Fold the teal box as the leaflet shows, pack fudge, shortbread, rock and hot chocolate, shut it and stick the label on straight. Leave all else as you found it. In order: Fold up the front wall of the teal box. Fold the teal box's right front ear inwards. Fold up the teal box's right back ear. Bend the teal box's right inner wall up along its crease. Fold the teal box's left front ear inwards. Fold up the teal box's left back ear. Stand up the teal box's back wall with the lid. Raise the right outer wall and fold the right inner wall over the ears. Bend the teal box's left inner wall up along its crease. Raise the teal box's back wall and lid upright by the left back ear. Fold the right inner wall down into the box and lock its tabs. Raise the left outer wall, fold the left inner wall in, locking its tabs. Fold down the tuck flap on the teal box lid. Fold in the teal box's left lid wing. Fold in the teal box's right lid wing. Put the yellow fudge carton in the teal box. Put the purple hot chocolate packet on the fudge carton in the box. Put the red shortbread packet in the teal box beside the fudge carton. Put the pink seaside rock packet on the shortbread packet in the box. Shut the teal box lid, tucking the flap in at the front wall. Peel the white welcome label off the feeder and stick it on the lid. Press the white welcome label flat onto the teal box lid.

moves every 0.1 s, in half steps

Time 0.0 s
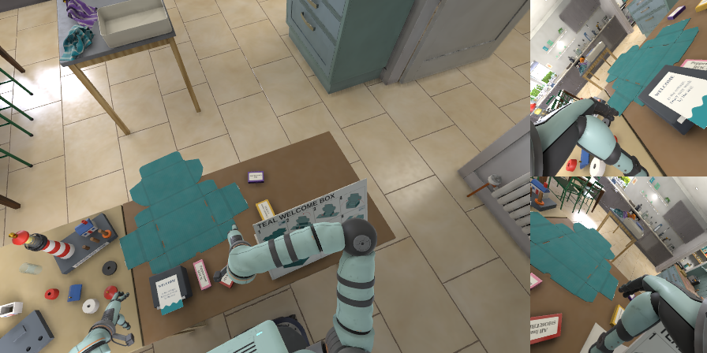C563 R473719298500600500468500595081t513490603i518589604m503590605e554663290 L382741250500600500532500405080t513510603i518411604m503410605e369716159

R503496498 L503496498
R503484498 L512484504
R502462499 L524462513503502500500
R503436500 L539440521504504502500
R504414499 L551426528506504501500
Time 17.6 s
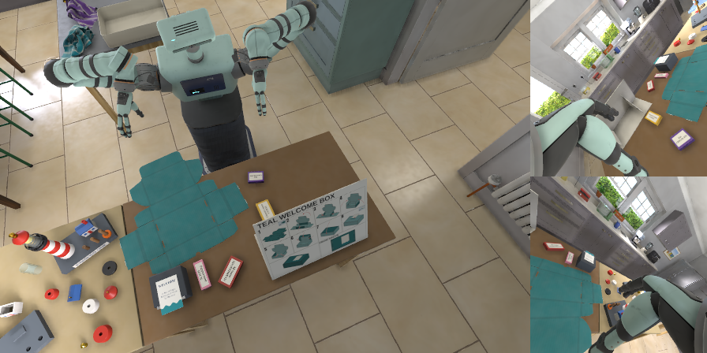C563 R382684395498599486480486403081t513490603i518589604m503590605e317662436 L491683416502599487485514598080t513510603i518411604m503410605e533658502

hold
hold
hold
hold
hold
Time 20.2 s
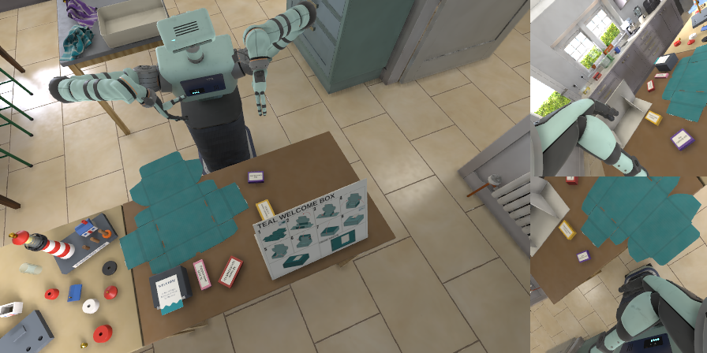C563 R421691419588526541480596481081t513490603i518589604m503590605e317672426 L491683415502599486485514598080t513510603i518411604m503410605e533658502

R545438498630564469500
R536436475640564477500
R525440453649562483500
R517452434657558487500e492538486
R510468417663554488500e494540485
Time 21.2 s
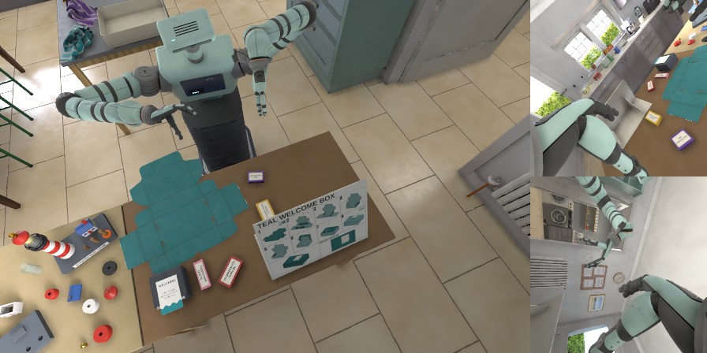C563 R432676387575535444562435543081t513490603i518589604m503590605e316685420 L491683415502599486485514598080t513510603i518411604m503410605e533658502

R483554468578550506500
R475562478572550508500e509512489
R470566489566548510500e505514489
R466566500561544513500e508510490
R461562508555542515500e508510490
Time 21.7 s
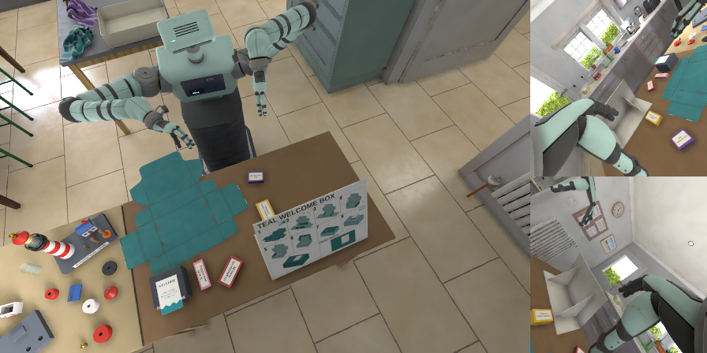C563 R426694380547576455568436463081t513490603i518589604m503590605e317688418 L491683415502599486485514598080t513510603i518411604m503410605e533658502

R459558514546540517500e506510491
R458552520537536518500e507508493
R459544522530532518500e507508493
R462536519525528519500e508508490
R464530518522524517500e507506493
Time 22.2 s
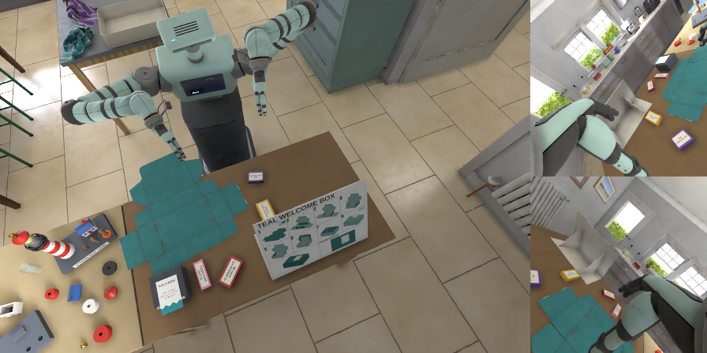C563 R413711386520596478553471421081t513490603i518589604m503590605e318690417 L491683415502599486485514598080t513510603i518411604m503410605e533658502

R468522517516520516500e503506493
R472516515512516514500e504504495
R479510512508512511500e505504494
R485506510506508508500e504504495
R490502507e503504498
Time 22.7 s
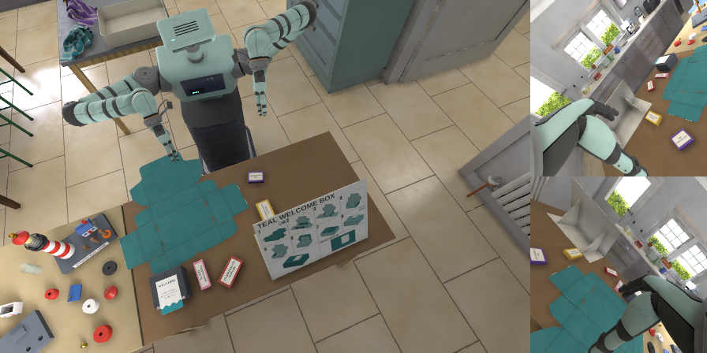C563 R406716389508599487544485412081t513490603i518589604m503590605e318691416 L491683415502599486485514598080t513510603i518411604m503410605e533658502

R495500503501502502500
hold
hold
hold
hold
L505496504500498500500
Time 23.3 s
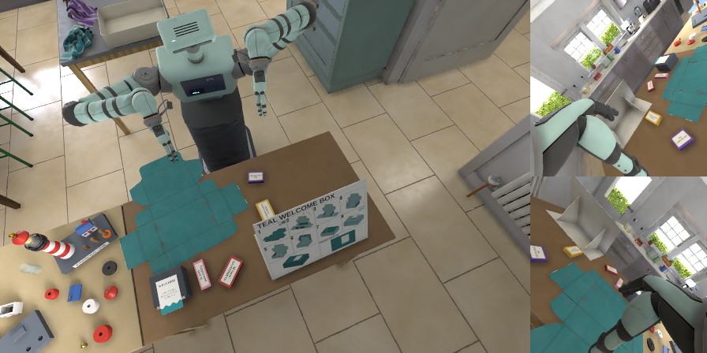C563 R405717389506599488543486411081t513490603i518589604m503590605e318691416 L491683416502599486485514598080t513510603i518411604m503410605e533658502

L522496507498494501500
L540496511496490501500e514512520
L555498515494486502500e518516529
L568502520493482505500e526528533
L575510520493480507500e532540531
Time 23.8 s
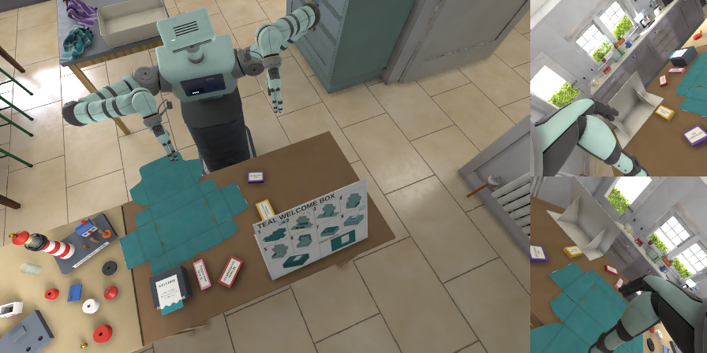C563 R405717390506599488543486411081t513490603i518589604m503590605e318691416 L505684419501598482472518594080t513510603i518411604m503410605e538663508

L576520517494480509500e537552525
L566534514495484511500e539560517
L549546507498488511500e539566504
L528556498501494512500e537568483
L502562486502500510500e535568466
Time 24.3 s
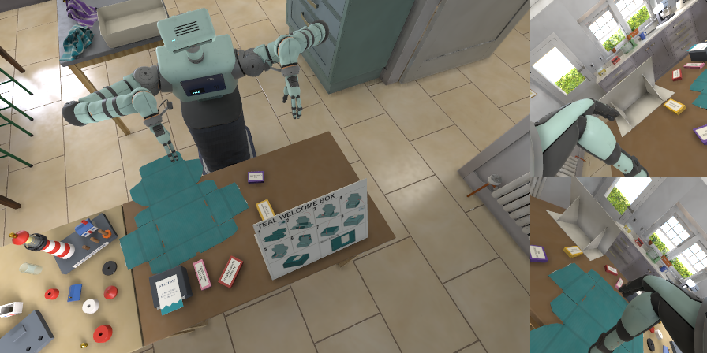C563 R405717390506599488543486411081t513490603i518589604m503590605e318691416 L519697419491597479460516590080t513510603i518411604m503410605e549682510

L474562477503508508500e526560447
L446558472505516504500e519550433
L428554470506520498500e512544416
L416542471504524492500e502530408
L411532475502524489500e492516405
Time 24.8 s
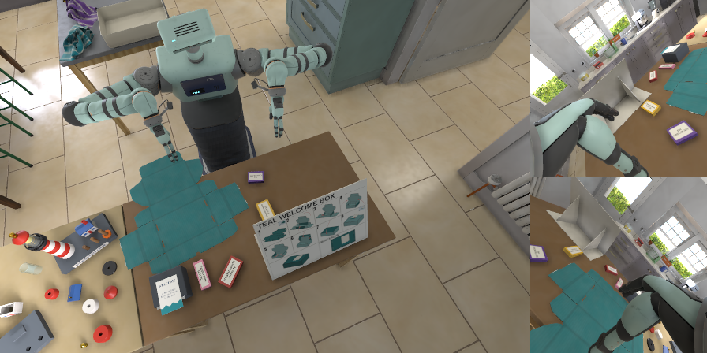C563 R405717389506599488543486411081t513490603i518589604m503590605e318691416 L501711411489598485476512596080t513510603i518411604m503410605e553694491

L412526483501524487500e487504416
L421518492501522487500e481494428
L436514496501518487500e479490439
L450506499499514488500e483486455
L467506501499510491500e486490470
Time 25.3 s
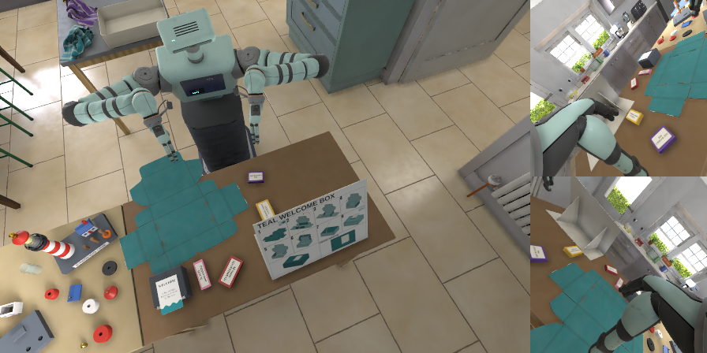C563 R405717389506599488543486411081t513490603i518589604m503590605e318691416 L485716409499599487494513599080t513510603i518411604m503410605e548692473

L484502502499506496500
L495498503
hold
hold
hold
B501499500
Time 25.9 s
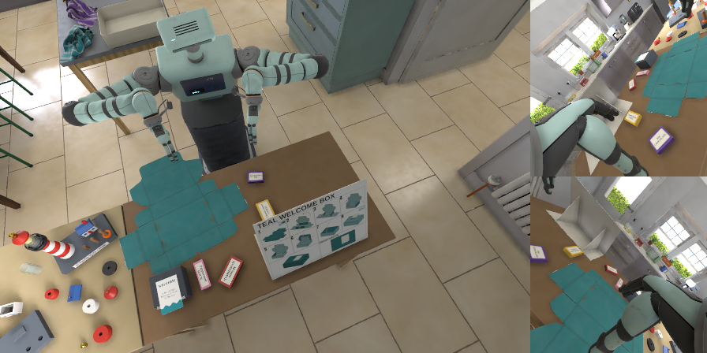C563 R405717389506599488543486411081t513490603i518589604m503590605e318691416 L483717409500599486497514599080t513510603i518411604m503410605e547691471

B503492501
B508481503
B513469506
B517459507
B520451508
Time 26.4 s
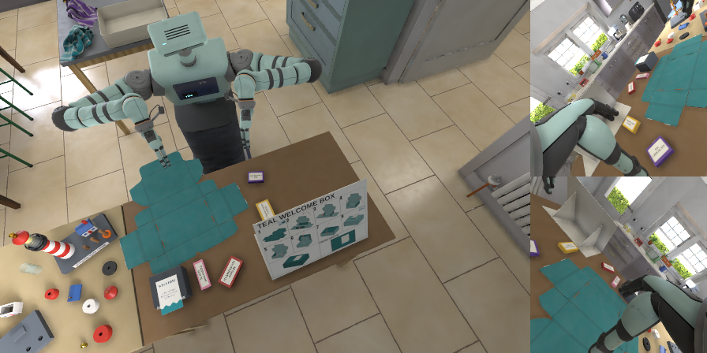C563 R396717381506599488545486412081t513490603i518589604m503590605e308691407 L474717402500599486495514599080t513510603i518411604m503410605e537691464

B522446509
B524443510
B524443510
B523446509
B520452508
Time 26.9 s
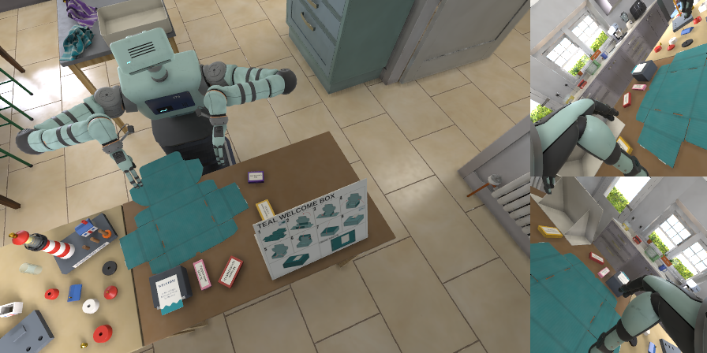C563 R374717360507599488548486413081t513490603i518589604m503590605e287691383 L451717384501599487492513599080t513510603i518411604m503410605e512691450

B517458507
B513468505
L505496507 B509479503
hold
hold
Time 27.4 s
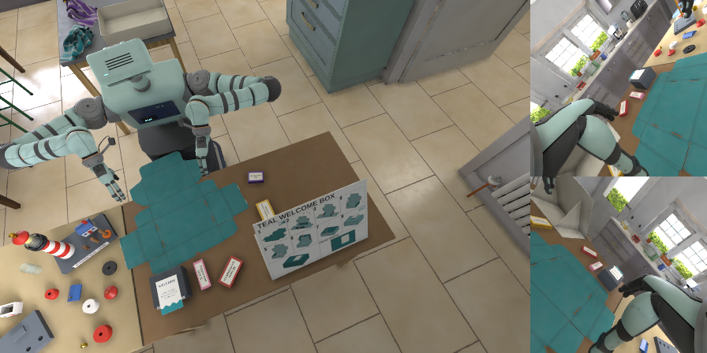C563 R363717350507599488549486414081t513490603i518589604m503590605e276691371 L439717374502599487490513599080t513510603i518411604m503410605e500691442

hold
hold
hold
hold
hold
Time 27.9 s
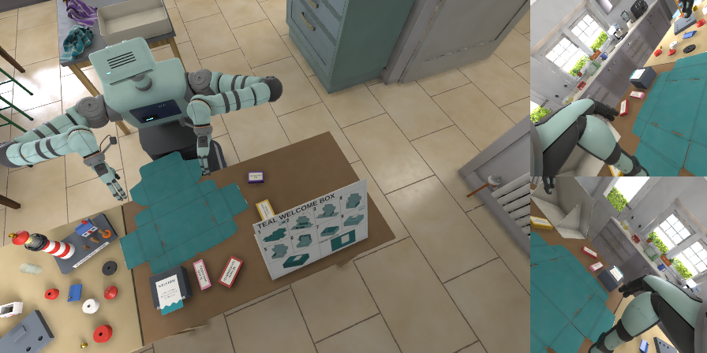C563 R364717350507599488549486414081t513490603i518589604m503590605e276691371 L440717375501599487490513599080t513510603i518411604m503410605e501691442

hold
hold
hold
hold
Li499500500m500504500
Li498500500m500524497
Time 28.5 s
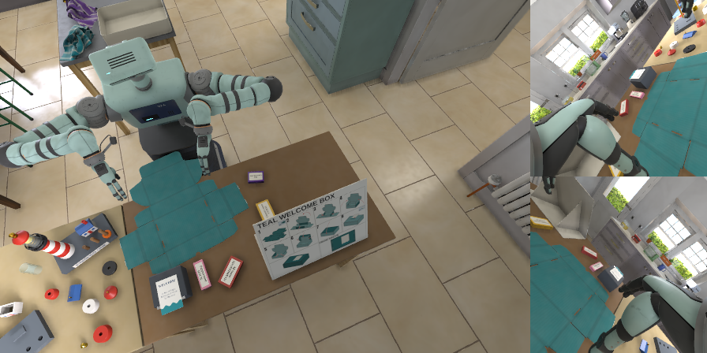C563 R364717351507599488549486414081t513490603i518589604m503590605e276691371 L440717375501599486490514599080t513510603i518411604m503411605e501691442

Li496500500m501545480
Li496500500m501544466
Lm501527462
Lm500508478
Lm501502490
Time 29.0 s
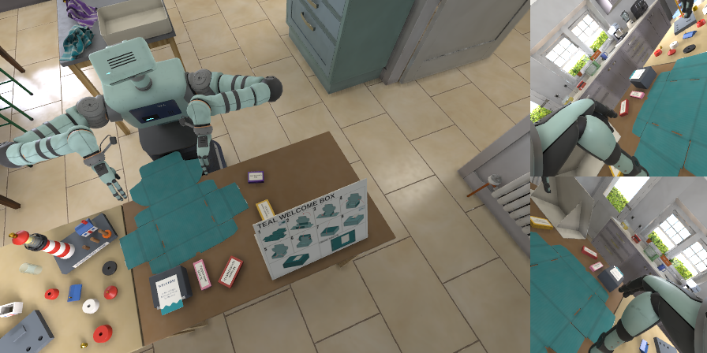C563 R364717351507599488549486414081t513490603i518589604m503590605e276691371 L440717375501599486490514599060t513511603i513412604m505462566e501691442

Lm501501496
R501500502500498500500 L499498498t500498501i500502501
R514516500502488499500 L497512478503498500500t500493501i500507499
R533538499504476499500 L495530452506496501500t500490498i500512494
R551560493504464499500 L493548424508492501500t500488494i500512489
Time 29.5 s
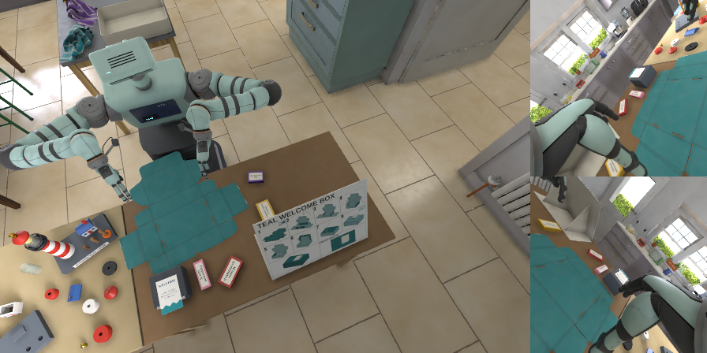C563 R366720351508599489555487417081t513490603i518589604m503590605e277695369 L440719372501599488489512599054t513507604i513418605m506463562e499694436

R564576489506454498500 L492558408508490501500i500511488
R571584489508448497500 L491562401508490501500i500510492
R573586493508444497500 L491564401508490501500t497502492i501510496
R574586494508444497500 L492564403508492501500i501509499
R574586494508444497500 L491564401508492501500t499501488i501505500
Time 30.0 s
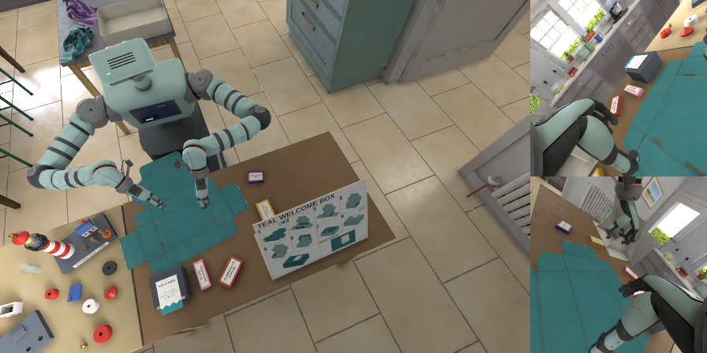C563 R387744347511599503588491454081t513490603i518589604m503590605e289717362 L437738343500600500479500598029t514493598i514438591m506463562e488705416

R574586494506446498500 L492564398507490503500t499494492i500503500
R573584493506448498500 L492564398507490503500t500490495
R561570493506456498500 L491562401508490501500t501489497
R547552497505466497500 L491560404508490501500t500498499i500503499
R526528502500482497500 L493552417506492501500t500496499i502509497m500500498
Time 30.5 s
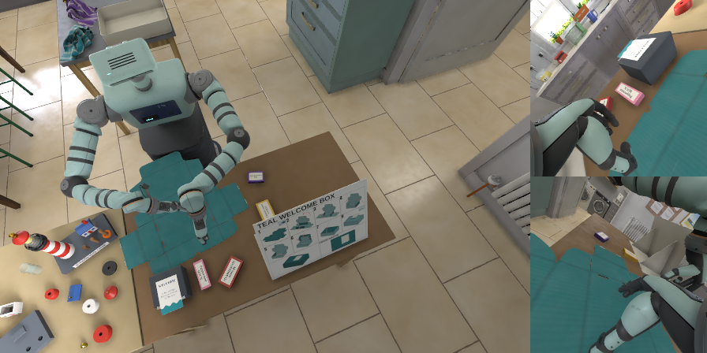C563 R405765345509599514600492496081t513490603i518589604m503590605e308733360 L435756315497599510471489595017t514483590i514442591m506463562e465715399

R508508501499494498500 L494540436503494500500t500499500i500499500m499500500
L495520465t500497500
L499506491m500500501
hold
hold
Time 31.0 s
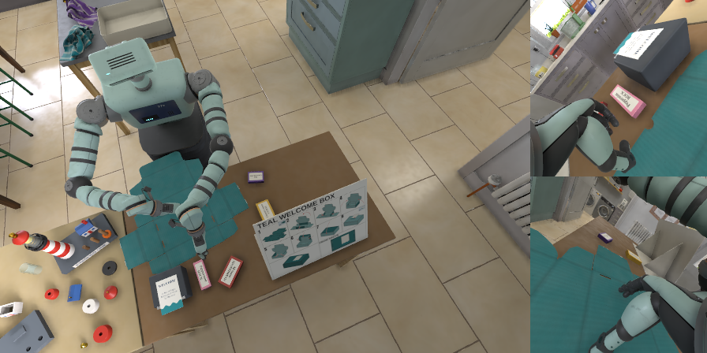C563 R406766345509599514600491499081t513490603i518589604m503590605e310734360 L434762306496599512468487594015t514480590i514441591m505463562e453716394

hold
hold
hold
hold
R500496500
hold
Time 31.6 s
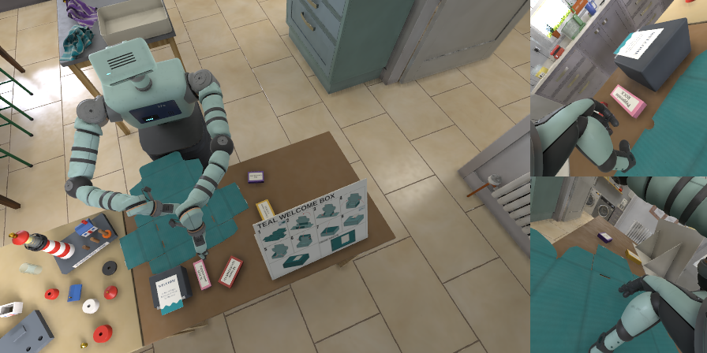C563 R406766345509599514600491498081t513490603i518589604m503590605e310734360 L434762306496599511468488594015t514480590i514441591m505463562e453716394

R500496503
hold
Rt503502501i500502499
Rt526518502i501508496m500506499
Rt547543492i503521488m500515496
Rt546566475i504528481m500528489
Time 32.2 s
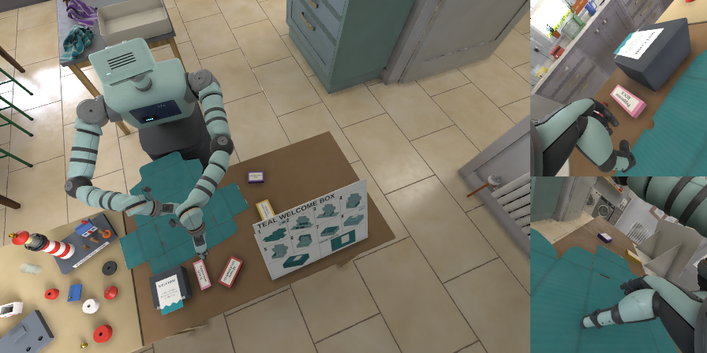C563 R406766345509599514600491498073t550515602i519601598m503600603e310734360 L434762306496599512468488594015t514480590i514441591m505463562e453716394

Rt517575462i504524481m500527487
Rt491558467m500520488
Rm500512490
Rt489511494i500499501m500504496
Rt496500502i498467516m500483511
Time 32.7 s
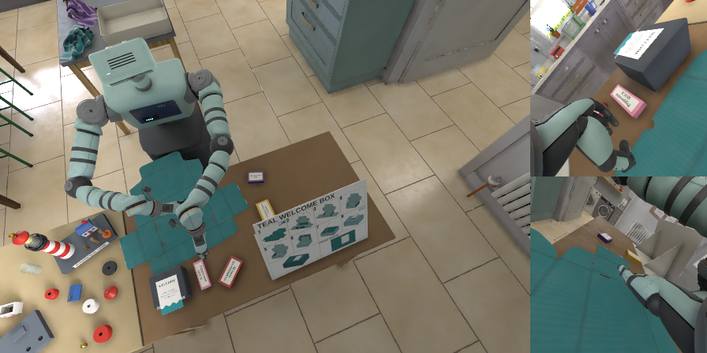C563 R406766345509599514600491498025t552583565i522616587m503626589e310734360 L434762306496599512468488594015t514480590i514441591m505463562e453716394

Rt496489511i496429505m501436515
Rt489480517i495423471m501412483
Rt481477516i497453455m501431453
Rt484482509i499486466m500470453
Rt489489505m500496476
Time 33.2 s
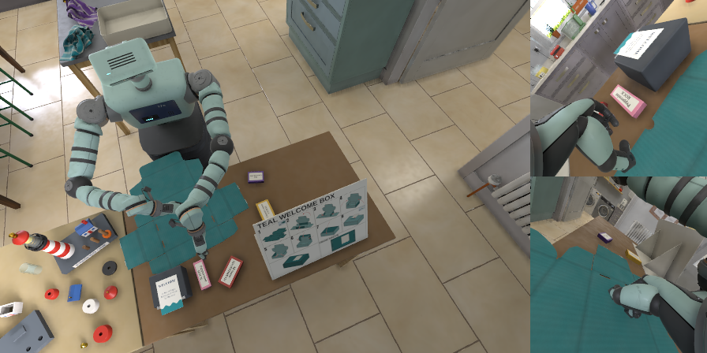C563 R406766345509599514600491498000t533559584i517535558m504534558e310734360 L434762306496599512468488594015t514480590i514441591m505463562e453716394

Rt494496502i500500495m500500493
Rt498497501i500501496m500500497
R500504503 L500500503
R500518503t500498500 L500512503
R501528502 L499522506
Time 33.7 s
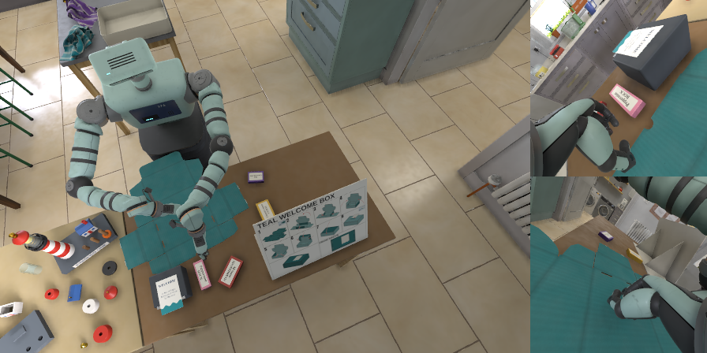C563 R405769345509599514600491498000t529555586i517536553m504534554e310735361 L434764306496599512468488594015t514480590i514441591m505463562e452717394

R501536502 L499524506
R501536504 L501524504
R500528503 L501524504
R500520503 L499516506
R500518503 L501506504
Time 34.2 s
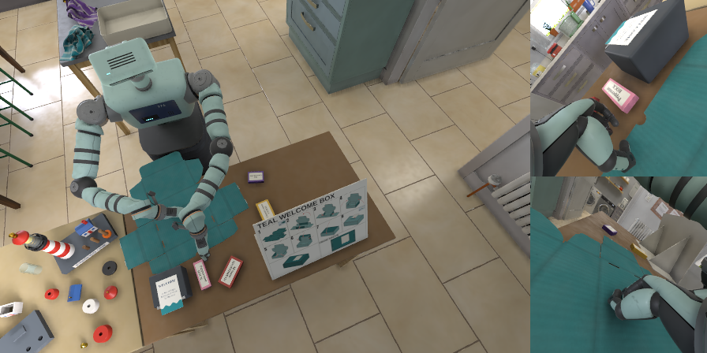C563 R406777345509599514600491498000t529555584i517536553m504534554e310740363 L434771306496599512468488594015t514480590i514441591m505463562e451720395

R500518503
hold
Rt499498503
L501498502
hold
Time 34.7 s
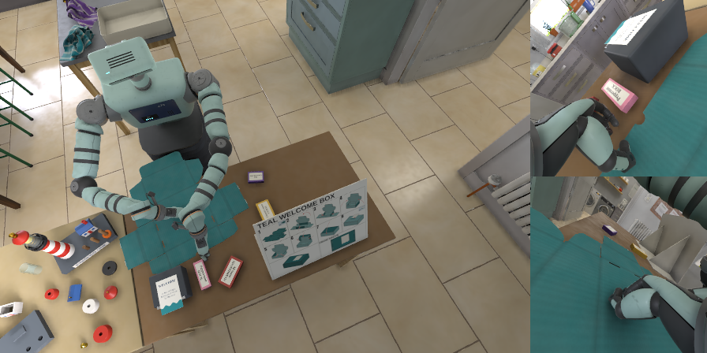C563 R405777345510598515600490498000t530557583i517536553m504534554e310741363 L434771306496599511468488594015t514480590i514441591m505463562e451721394

R503516505t498497504 L501500504
R503520505 L499510506
R503522505t498496504 L500518507
R503526505t498496505 L500520507
R505528504t497495505 L500516510
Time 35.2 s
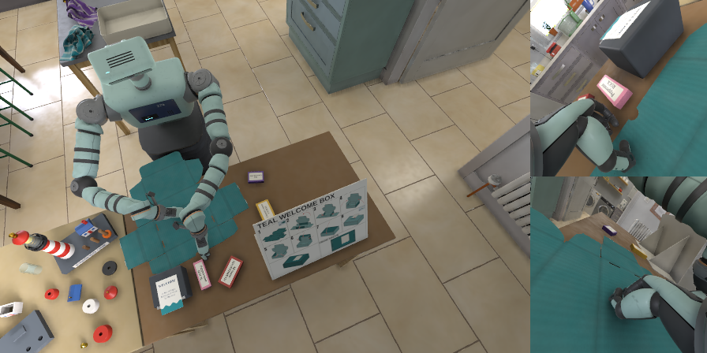C563 R405777345510598515599490498000t530557583i517536553m504534554e310741363 L433775308496599511468488594015t514480590i514441591m505463562e451723395

L496508512
Rt497495506 L496502512
Rt497495506 L496500515
Rt497494506 L496500515i500501501
Rt496494506 L494502516
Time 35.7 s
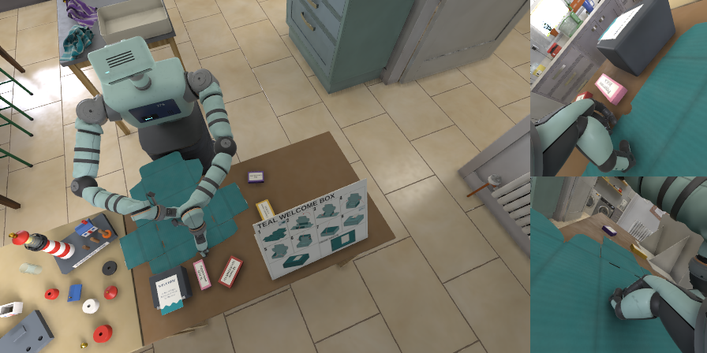C563 R405777345510598515599490499000t530557583i517536553m504534554e311741363 L431775311496599511468489594018t514480590i513435592m505463562e455724397

R502528503 L496504515i501506500
Rt496494507 Li501510499
L499502506507500503500i501513499
Rt495493507 L501494504519500506500i502515498
Rt495493508 L501486504526500509500i502516498
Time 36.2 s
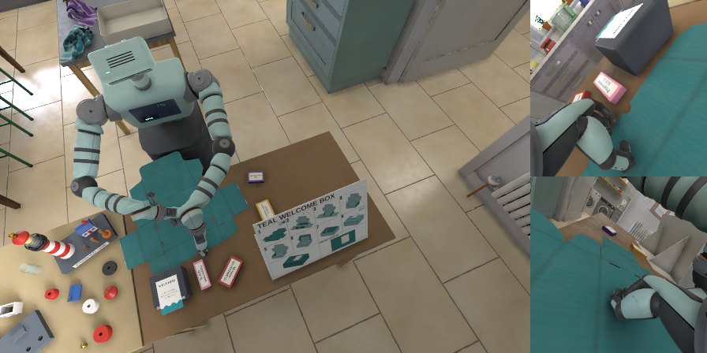C563 R405777345510598515599490499000t530557583i517536553m504534554e311741363 L431774312495599516468483593020t514480590i513432593m505463562e454723396

L499482506524500510500i502518496
Rt495492508 L499478508519502506500i503520495
Rt494492508 L496476512512502504500i504522493
Rt494492509 L493474515507500503500i504524492
L491472519505500504500i504525491
